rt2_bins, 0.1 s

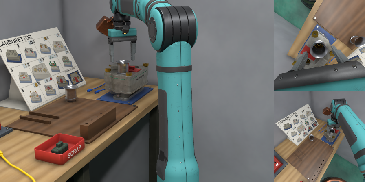R 660 -183 171, 0 0 -100, 15 99 0, 80. Camera -736 672 539, 80 -53 -30, -55 -83 0

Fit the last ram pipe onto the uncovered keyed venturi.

0 134 145 135 128 128 126 69
